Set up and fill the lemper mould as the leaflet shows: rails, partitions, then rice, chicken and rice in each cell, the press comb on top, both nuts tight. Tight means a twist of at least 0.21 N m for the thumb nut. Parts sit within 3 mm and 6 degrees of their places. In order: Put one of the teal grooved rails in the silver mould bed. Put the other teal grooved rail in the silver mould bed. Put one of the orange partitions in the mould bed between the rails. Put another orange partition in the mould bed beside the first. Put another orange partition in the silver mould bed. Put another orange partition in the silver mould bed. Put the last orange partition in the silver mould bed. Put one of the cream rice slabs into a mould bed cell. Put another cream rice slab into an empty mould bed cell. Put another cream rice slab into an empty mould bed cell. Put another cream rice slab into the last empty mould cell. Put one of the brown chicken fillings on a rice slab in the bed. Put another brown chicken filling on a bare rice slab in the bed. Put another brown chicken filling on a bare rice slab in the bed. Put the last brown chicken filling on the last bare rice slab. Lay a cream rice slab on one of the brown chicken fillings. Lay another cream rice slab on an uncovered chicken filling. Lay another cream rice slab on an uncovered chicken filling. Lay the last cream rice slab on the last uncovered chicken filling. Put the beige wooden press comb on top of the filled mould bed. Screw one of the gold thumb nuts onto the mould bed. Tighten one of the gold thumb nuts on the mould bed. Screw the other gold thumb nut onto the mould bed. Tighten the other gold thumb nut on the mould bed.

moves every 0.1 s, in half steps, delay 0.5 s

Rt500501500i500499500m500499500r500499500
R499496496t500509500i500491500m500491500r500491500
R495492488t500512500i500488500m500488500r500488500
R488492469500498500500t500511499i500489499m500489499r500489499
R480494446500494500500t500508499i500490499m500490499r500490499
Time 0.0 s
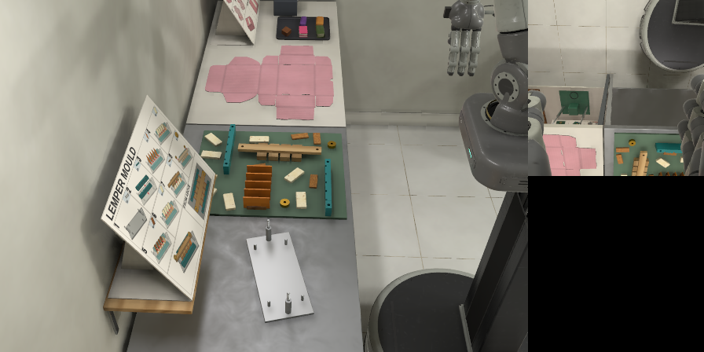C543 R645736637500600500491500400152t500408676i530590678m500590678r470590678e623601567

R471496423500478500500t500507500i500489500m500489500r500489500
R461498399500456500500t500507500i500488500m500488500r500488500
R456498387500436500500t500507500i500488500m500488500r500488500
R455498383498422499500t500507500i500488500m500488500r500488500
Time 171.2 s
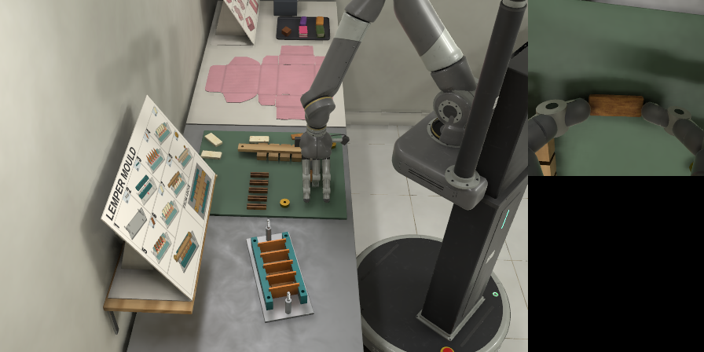C543 R534815585500600498499498400052t500462662i530622659m500536665r470622660e581662609

R499468498i500495504m500495498r500502498
R495448488t500504498i500494504m500494497r500499500
R489438468500506500500t500505498i500494504m500493497r500498501
R480434440500518500500i500493504m500492497r500493505
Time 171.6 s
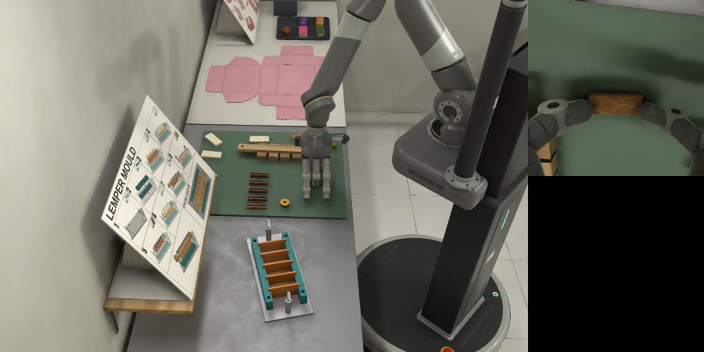C543 R534813585500600498499498400048t500463661i530614665m500534664r470613667e583661609

R470440418501528498500t500506497i500493504m500491496r500492505
R466452404501538498500i500493504m500490496r500492505
R463464398498546499500i500494503r500494504
R463474393498550499500i500495502r500493504
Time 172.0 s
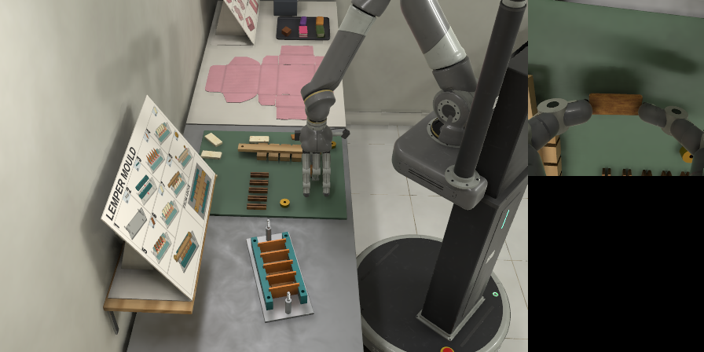C543 R533804583500600498498498400048t500463661i530608669m500534664r470614666e589656606

R463482391500554500500
R463490391500556500500t500506498i500498501r500497501
R462496389499558502500i500499501r500498501
R461500391499558502500i500499501r500497501
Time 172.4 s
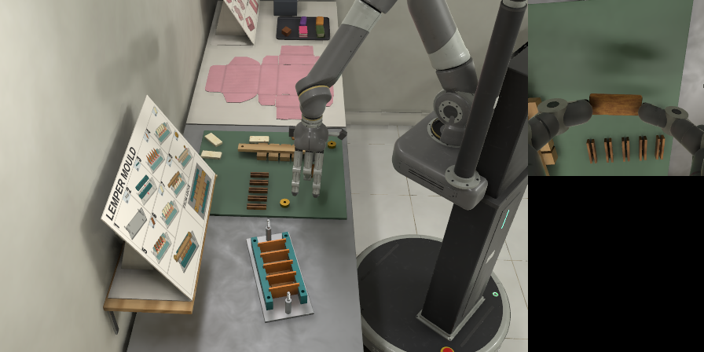C543 R526792564499600498474498403047t500463660i530600674m500534663r470606671e588652594

R463504391498558499500e452530442
R463510391498556501500e453536440
R461516393499550502500i500499500r500497501
R463520391499544502500
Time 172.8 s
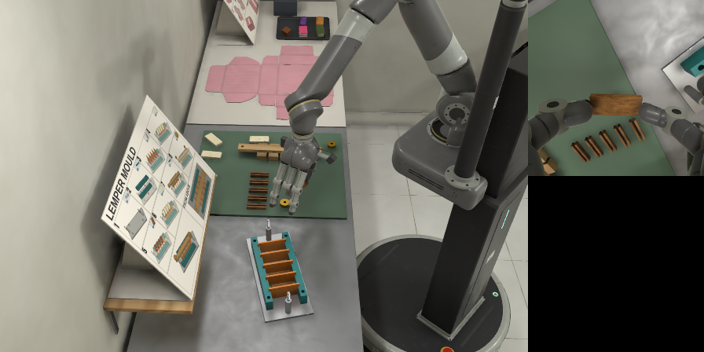C543 R517789537499600499432498427047t500463660i530596676m500534663r470600674e579655581

R466526403499536502500
R473530421499524502500
R480530446499514502500
R488528469
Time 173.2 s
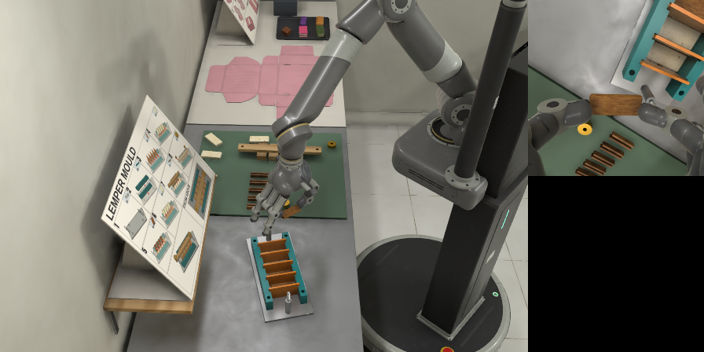C543 R509791516499600499410499457047t500463660i530595676m500534663r470597676e568663567

R495520488
R499508498
hold
hold
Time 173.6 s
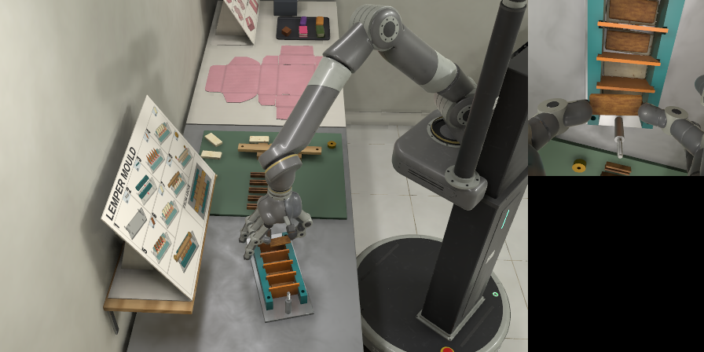C543 R503797496499600500402499480047t500463660i530594676m500534663r470594676e561673554

R501508498498500501500
R501516498
R501524498
R500524500
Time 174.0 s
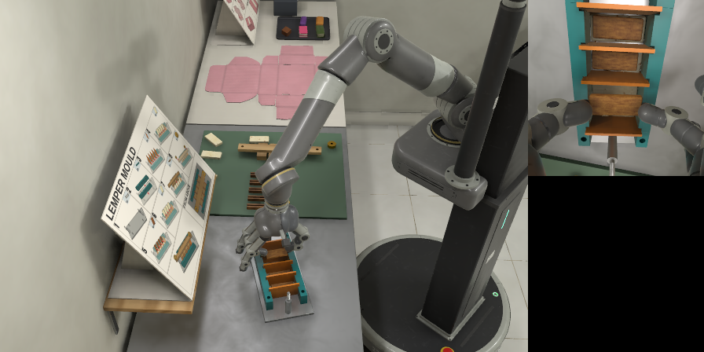C543 R501800494498600500402498481047t500463660i530594676m500534663r470594676e559675552

R500516500
hold
hold
hold
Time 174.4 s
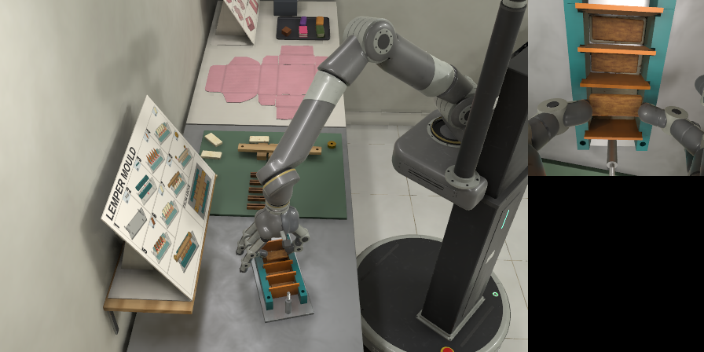C543 R501803493498600499402498481047t500463660i530594676m500534663r470594676e558676552

R501498502t500503499m500495498
R502496501t500499500m500499500
R500492500t500498503m500502503
R500492500
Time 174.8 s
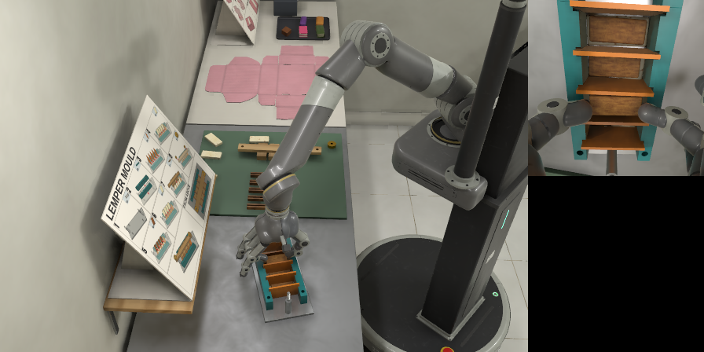C543 R501805493498600499402498481047t500463660i530594676m500534663r470594676e558677551

R500490500t500498503i500506497m500502501r500506497
R500486500i500516491m500501500r500516491
R500480500t500499501i500517491m500502500r500517491
R501476504t500499500i500516490m500502500r500516490
R505470524i500514490r500514490
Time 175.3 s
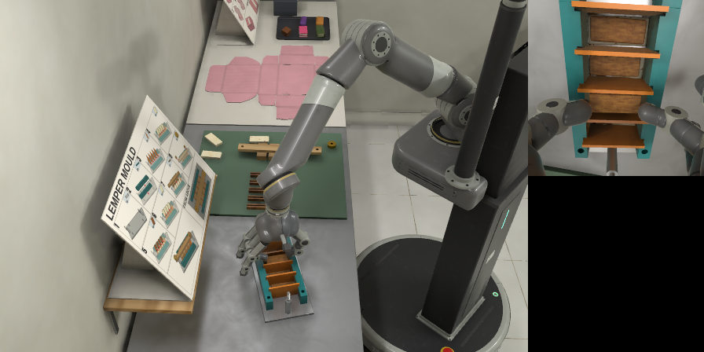C543 R502804493498600499402498481051t500461662i530594676m500535666r470595676e558677552

R508464550500506500500i500513490r500513490
R512464581500524500500m500501500
R516470603500542500500
R519478614501558498500i500502498r500502498
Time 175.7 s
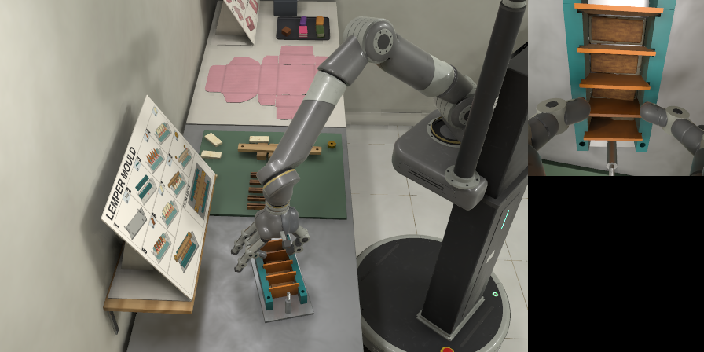C543 R502800493498600499402497481053t500460664i530611667m500537666r470611667e560675553

R519482618501568498500
R519486620501574498500i500501499
R519490620501580498500
R519492618501586498500
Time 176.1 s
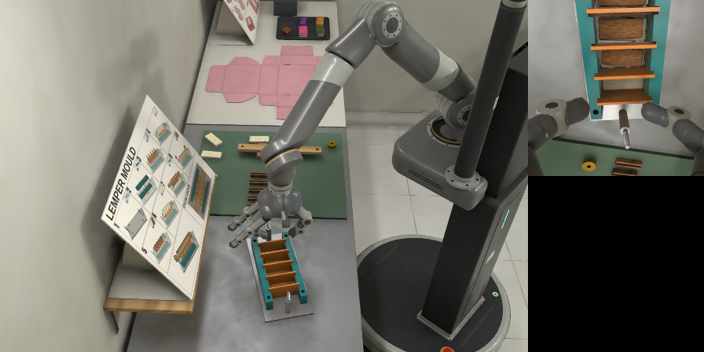C543 R504793510497600499400497498055t500460663i530623658m500538666r470624658e567665561

R518494618501590498500
R518496616502592499500
R519498614502592499500
R517498613500592500500
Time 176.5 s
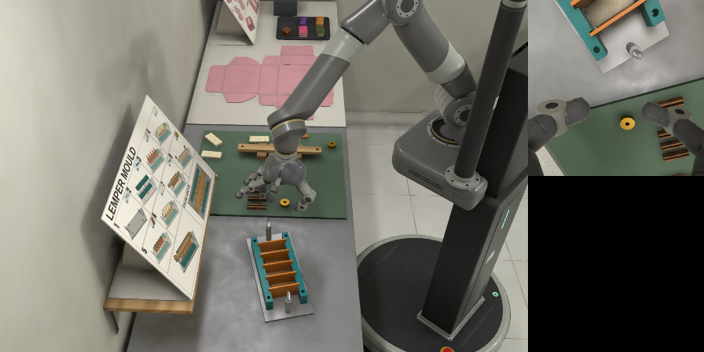C543 R508790536497600500415498553055t500460663i530624657m500538666r470624657e577656569

R517502613500592500500
R516504615502592499500
R518506616501592498500e501500525
R520508616500590500500e497502530
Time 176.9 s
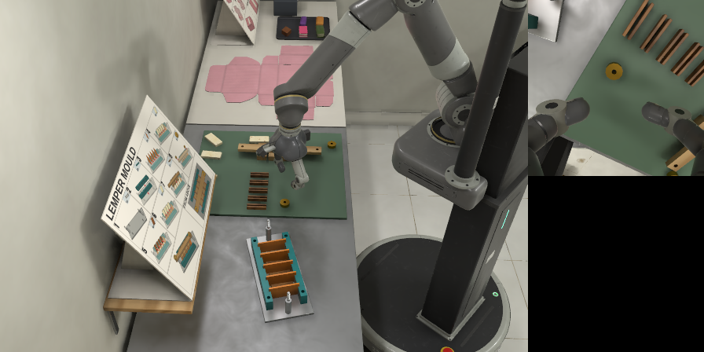C543 R513789562499600502470498595055t500460663i530625657m500538666r470624657e584652573

R519512618502586501500
R518516618502582499500
R518518618501576498500
R519524618500568500500
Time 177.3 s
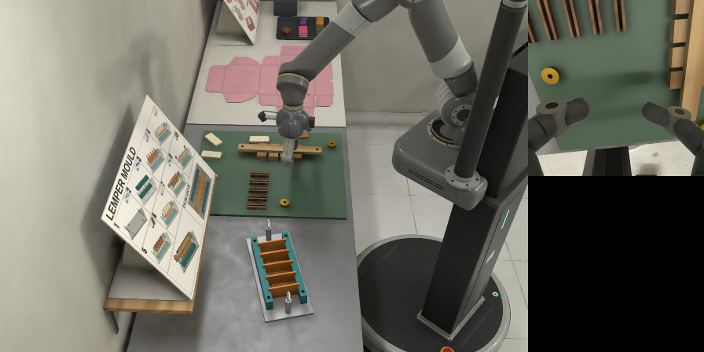C543 R516790587501600501540499592055t500460663i530625657m500538666r470624657e586651578

R519528614502558501500
R516534594502542501500
R510538572502526501500
R507534546
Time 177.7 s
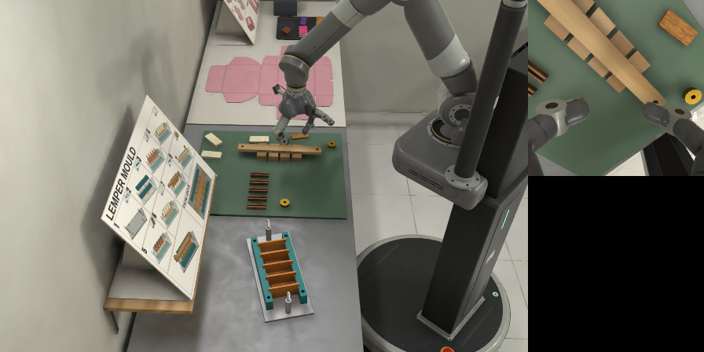C543 R521793613502600500587498549055t500460663i530625657m500538666r470624657e583653585

R503528524502502501500
R502516509
hold
hold
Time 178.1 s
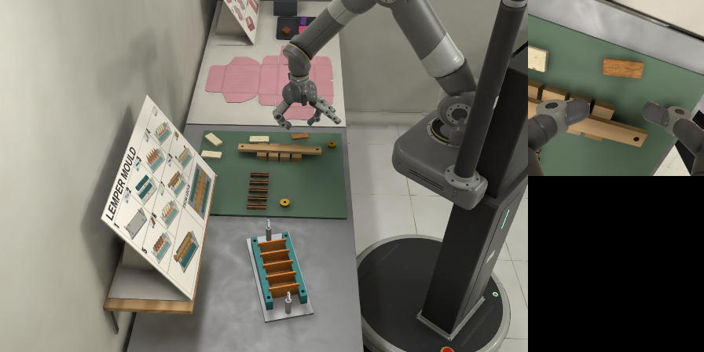C543 R524800634502600500599498517055t500460663i530625657m500538666r470624657e577659593

hold
R501516498
R501532498
R500540500
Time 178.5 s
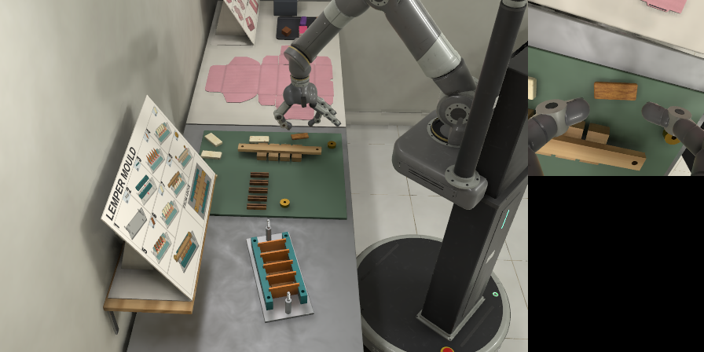C543 R525804637502600500599498516055t500460663i530625657m500538666r470624657e574661596

R500538500
R500530500
R500522500
R500510500
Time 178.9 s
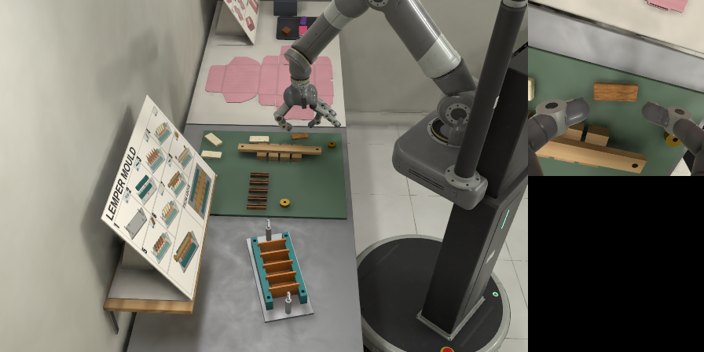C543 R525808637502600500599498516055t500460663i530625657m500538666r470624657e573663596

hold
hold
Rt500502497
Rt500505495
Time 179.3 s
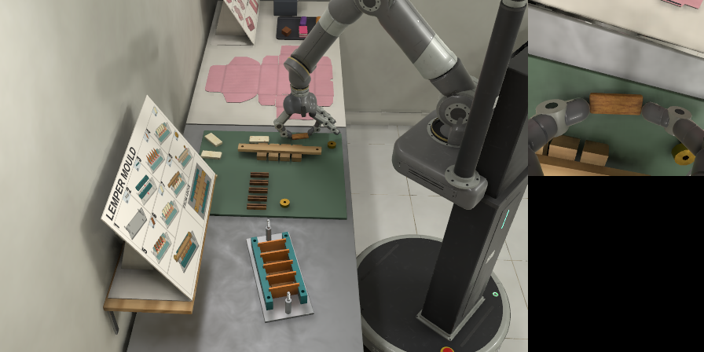C543 R525815637502600500599498516055t500460663i530625657m500538665r470624657e569667598

hold
Rt500501501m500497499
Rt500500503i500496504m500493498r500496504
Ri500494505r500495505
Rt500500502i500493506r500493506
R500500500t500501501i500493506r500494505
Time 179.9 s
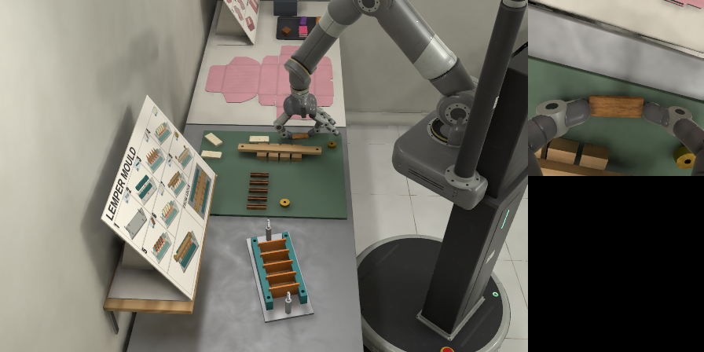C543 R525815637502600501599498516052t500464659i530625657m500538665r470624657e569667598

R500498500i500493505r500497502
R500496500t500502498m500496498r500496503
R500492500i500498501
R500484500i500498501r500496503
R499474498t500503498i500497502m500496498r500496502
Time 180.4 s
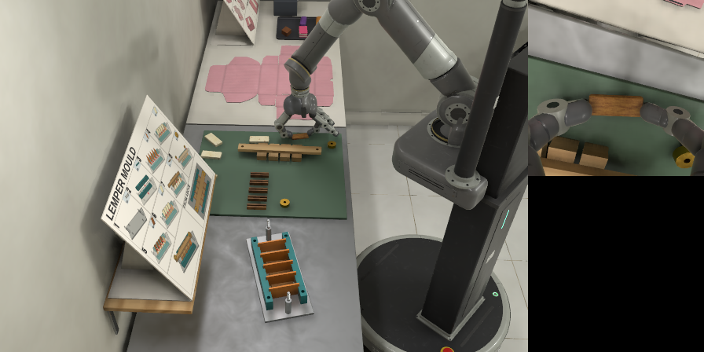C543 R525814637502600501599498516049t500463662i530619662m500535664r470619662e569666598

R497458489t500504499i500495503m500495498r500496503
R495444474500496500500t500504499i500494504m500494498r500495503
R490438443500482500500t500505499i500494504m500493497r500493504e537462465
R486440414501466498500t500505498i500494504m500492497r500494503e541462460
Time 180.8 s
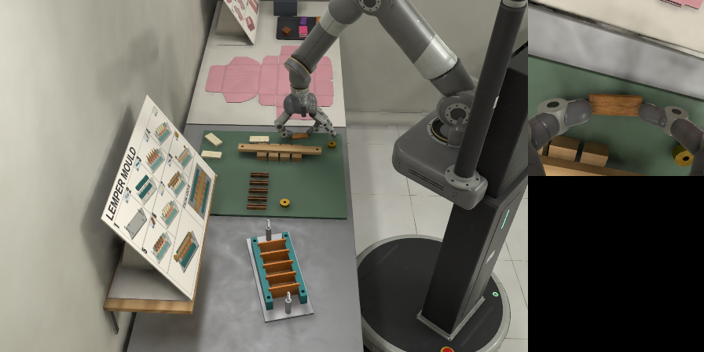C543 R525813637502600500599498516048t500463661i530613666m500534663r470615665e570665598

R480452396501448498500t500506498i500494503m500491496r500493504e536468456
R479462387499434498500i500494503m500490496r500493504
R479472386499424498500i500494503r500493504
R479478386498418499500t500507497i500495503r500494503
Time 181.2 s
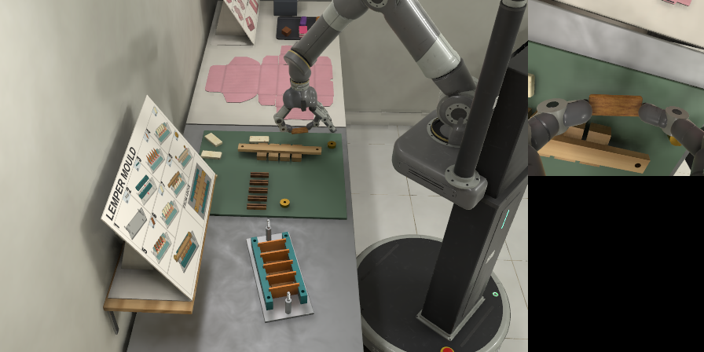C543 R524801630501600501598499522048t500463660i530607670m500534663r470608669e577659592

R479482386498412499500
R481486386500410500500
R481492388500408500500i500498501r500498501
R480494390498408499500
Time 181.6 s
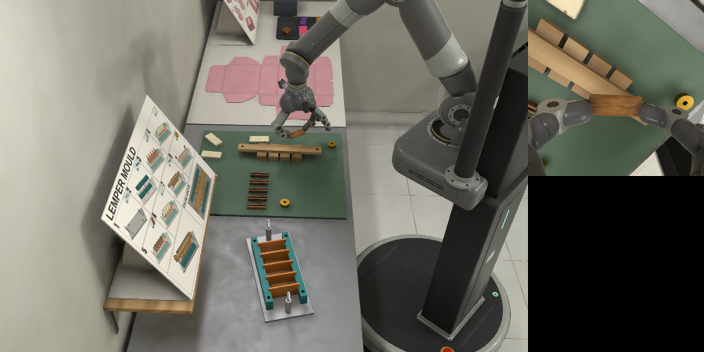C543 R520793610502600502581498558047t500463660i530601673m500534663r470601673e583653583

R479498394498408499500
R481498394498408499500
R482500392498408499500
R480500392498408499500
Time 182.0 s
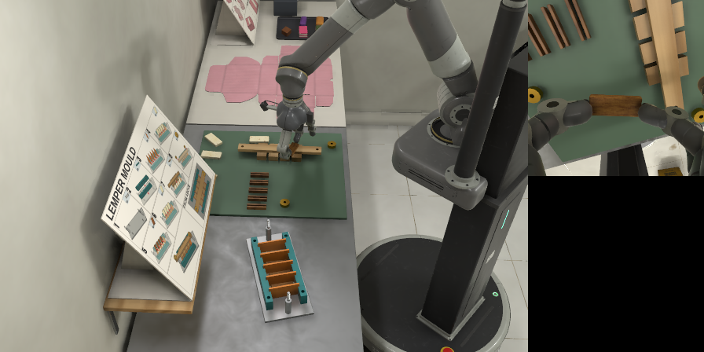C543 R515789581500600503517497598047t500463660i530596676m500534662r470596676e585651577

R478500389498408499500
R479500386498410501500
R481502382498414501500
R480504384500420500500
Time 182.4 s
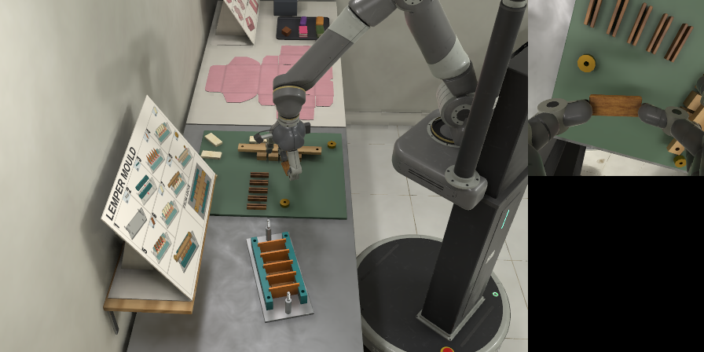C543 R511789561499600503456497590047t500463660i530596676m500534662r470595676e581653574

R478514383500428500500
R479524387498438501500
R483532408498454501500
R489536432499472502500
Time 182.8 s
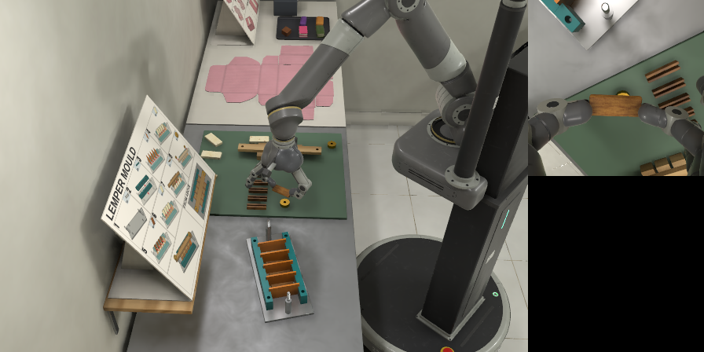C543 R506789536498600501408498540047t500463660i530596676m500534662r470595676e574658569

R493536458499488502500
R495530480
R499516496
R500504500
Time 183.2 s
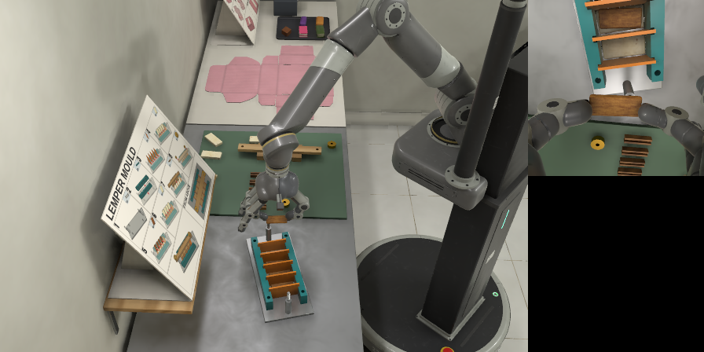C543 R501794509498600500401498486047t500463660i530596676m500534662r470595676e564668561

hold
hold
R501508502
R501516502
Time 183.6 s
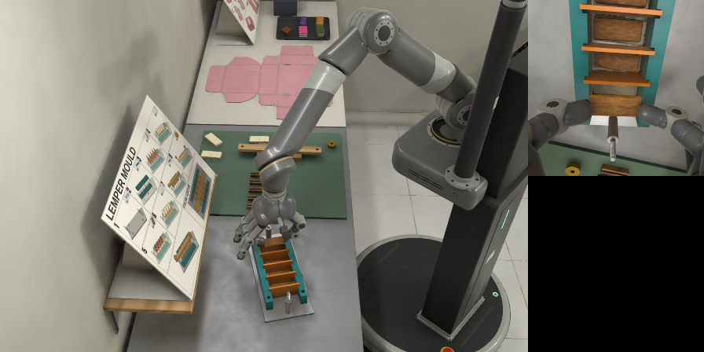C543 R500800502498600500402498480047t500463660i530596676m500534662r470595676e560673557

R501524502
R502526501
R502516501
R500504500
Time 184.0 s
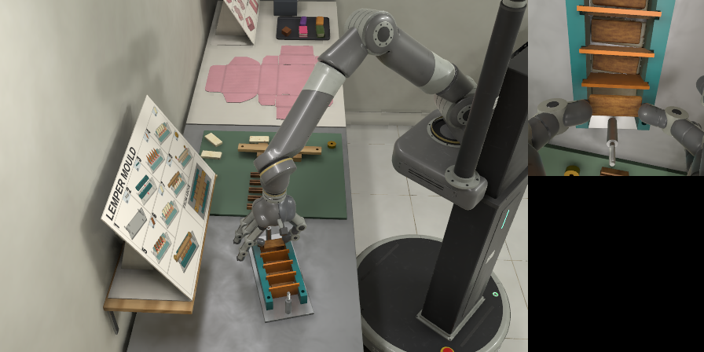C543 R500800502497600499402497480047t500463660i530596676m500534662r470595676e560673557

hold
hold
R500498500t500505498i500499500m500492497
R500496500t500502499m500497499
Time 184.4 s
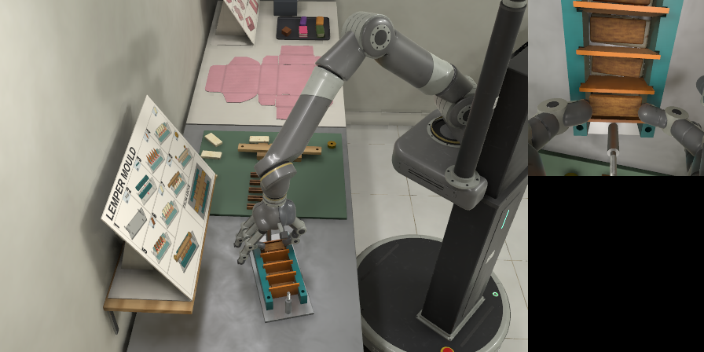C543 R500805503498600500402498481047t500463660i530596676m500534662r470595676e558675556

R500494500t500499500i500501500m500501501
R500492500t500498503i500501500m500502504
R502488501t500497504m500502504
R502486501t500498503i500509495m500502502r500510495
R500480500t500499501i500516491m500502500r500517491
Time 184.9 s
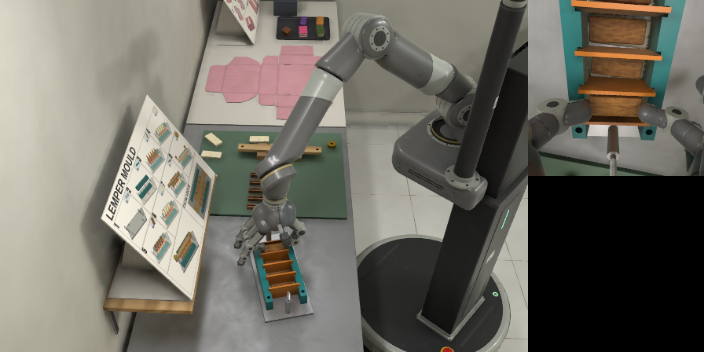C543 R500805503498600499402497480047t500463660i530595676m500534662r470595676e558675556

R499472502i500521487m500502500r500517490
R498454506i500516489r500516489e512482516
R498440514i500513490r500513490
R493442531t500499500i500509493m500501500r500511491
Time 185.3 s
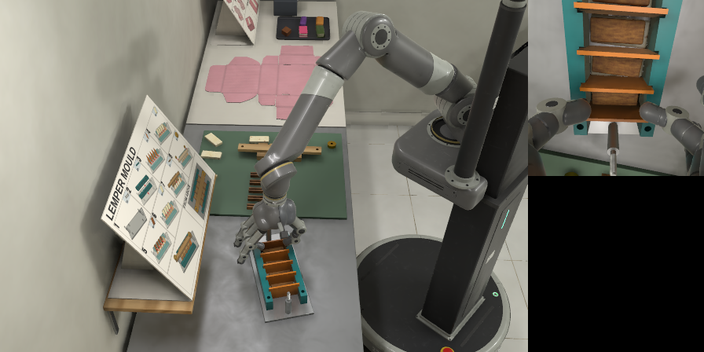C543 R500803503497600499402497480052t500461663i530597676m500536666r470597676e559674557

R492456548i500506495
R490480547r500504497
R492498535
R497504518i500501499
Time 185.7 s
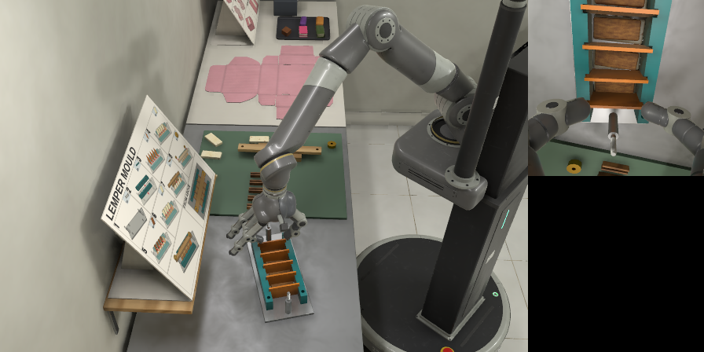C543 R499793504497600499402497480054t500460663i530618662m500538666r470617663e562669560

hold
hold
hold
R500502500
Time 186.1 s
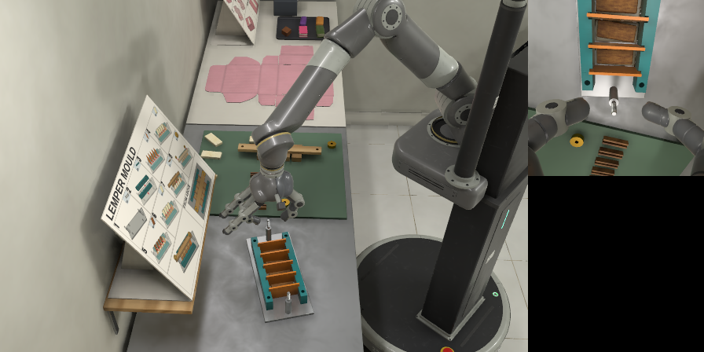C543 R498788514497600499402497480055t500460664i530624658m500538666r470625657e565666565

Rt500493506m500507505
Rt500476513m500523512
Rt500464514m500539513
Rt500456507m500537508
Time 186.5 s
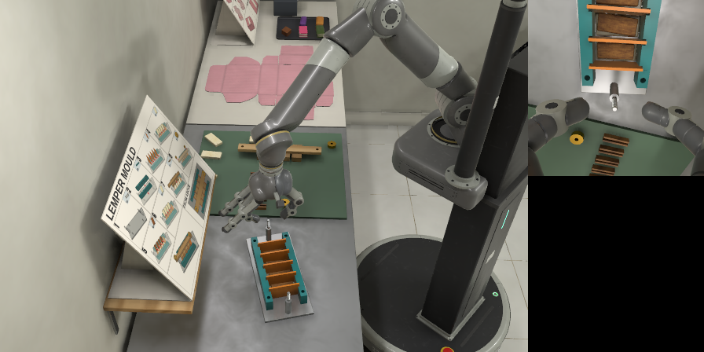C543 R498788514497600499402497480056t500460664i530625657m500538666r470625657e565666565

Rm500530501
Rm500516498
Rt500493498
Rt500497499
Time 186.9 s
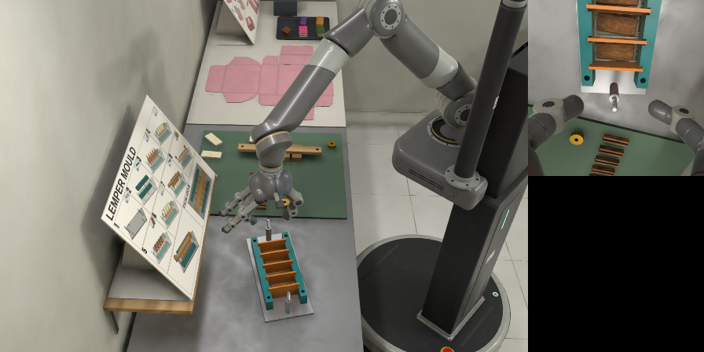C543 R498788514498600499402497480097t500440675i530625657m500560678r470625657e565666565

R500498500t500502500m500496500
R501494496t500511500m500488500
R503488488m500488500
R508490467t500510499m500489499
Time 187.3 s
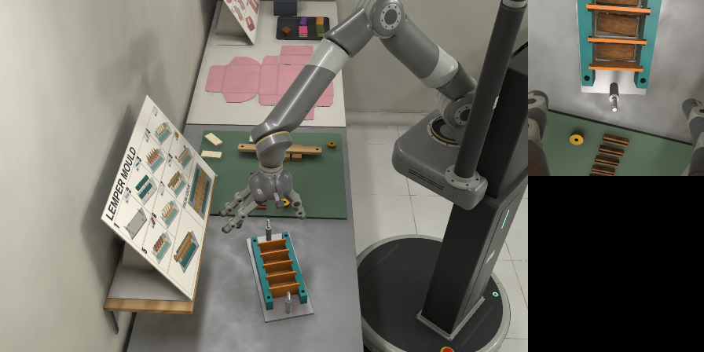C543 R498788514498600499402497480152t500409676i530625657m500590678r470625657e565666565

R512496445499500502500t500508499m500489500
R517510428500500506500t500507499m500489500
R519524420500500508500t500506500m500488500
R517542436498500508500t500507500m500489500
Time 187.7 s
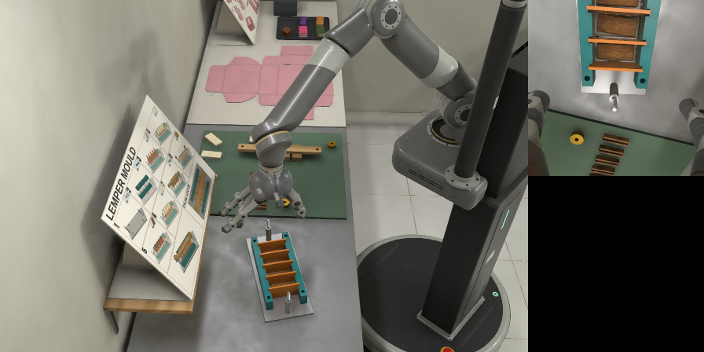C543 R498787513498600499402498480139t500417677i530625657m500580679r470625657e566666565

R509552461t500508500m500488500
R505546483499500504500t500508500m500488500
R502532492t500509500m500488500
R502516499t500509500m500488500
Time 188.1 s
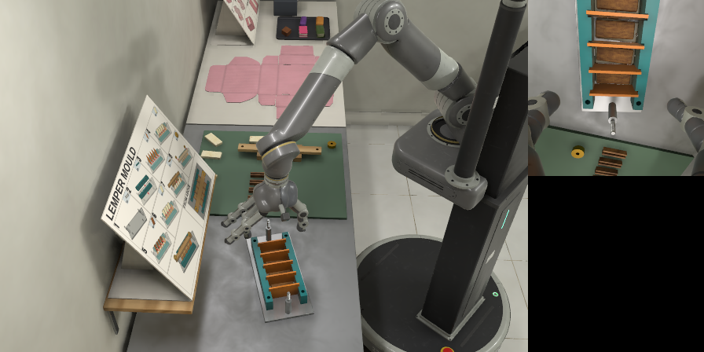C543 R501789498494600499402494481118t500425676i530625657m500567678r470625657e565667557

Rt500509500m500488500
Rt500509500m500488500
Rt500510500m500488500
Rt500510500m500488500
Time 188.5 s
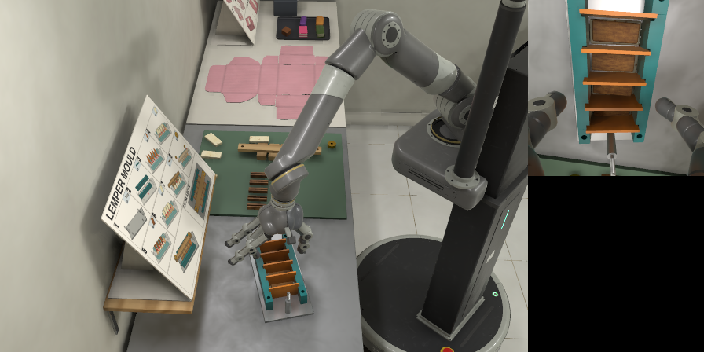C543 R503799492492600499402492481096t500433676i530625657m500553678r470625657e562671552

Rt500509500m500488500
Rt500511500m500488500
Rt500512500m500488500
Rt500512500m500494500
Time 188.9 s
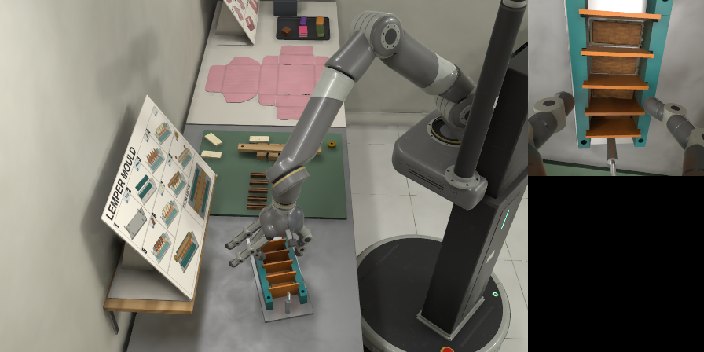C543 R502799492491600499402491481069t500445676i530625657m500537678r470625657e562672552

Rt500512500m500494500
Rt500513500
Rt500513500
Rt500513500
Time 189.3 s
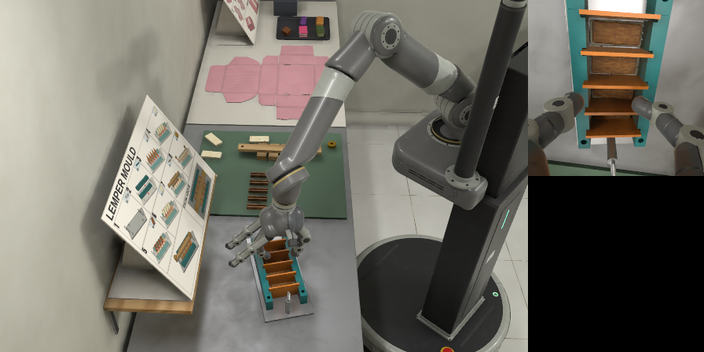C543 R502799492491600499402491481044t500456676i530625657m500523678r470625657e562672552

Rt500502499i500499501m500496499
Rt500504498i500496504m500492497r500497502
Rt500502499i500500499m500499499r500500499
Rt500506499i500499501m500497499r500499501
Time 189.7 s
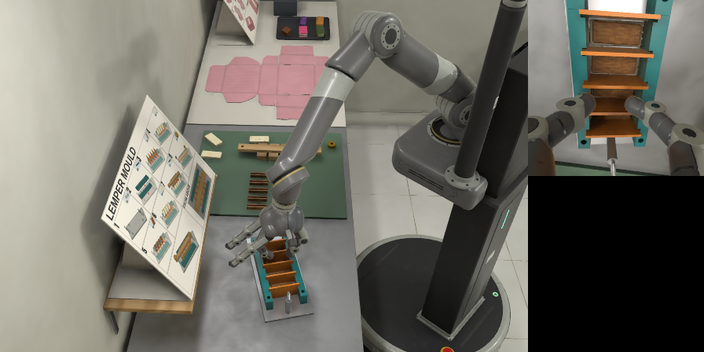C543 R502799492491600499402491481028t500468676i530625657m500519678r470625657e562672552

Rt500508498i500496503m500494498r500494505
Rt500509498i500492506m500490497
Rt500500501i500502498m500505502r500502498
Rt500498502m500509503
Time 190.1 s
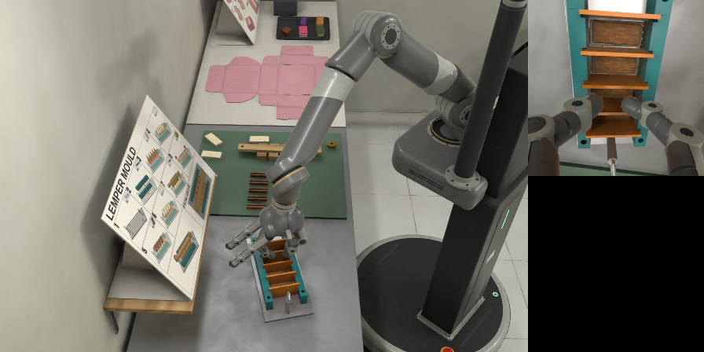C543 R502799492491600499402491481017t500475675i530622659m500515677r470623658e562672552

Rt500497502
hold
hold
hold
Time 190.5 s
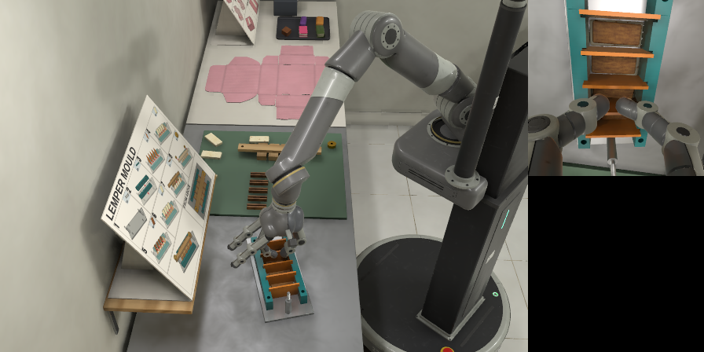C543 R502799492491600499402491481004t500482674i530618662m500509675r470618662e562672552

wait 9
R500514500
R500528500
R500532500
R499526502
R501518502
